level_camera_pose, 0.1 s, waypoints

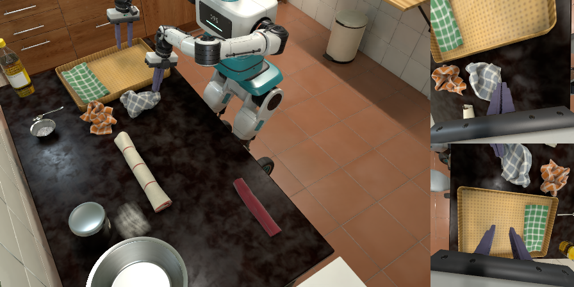R -411 965 1397, -14 98 -9, -84 -17 -52, 40. L -261 1057 1208, -28 95 -17, 80 32 50, 2. Base. Camera 1897, 0 77 64, 100 0 0
R397741599486598491416483448040 L435764552472595483580532550002 B500500500

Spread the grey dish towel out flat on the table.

R397741599485598491416483448040 L435749550471594482580534550000
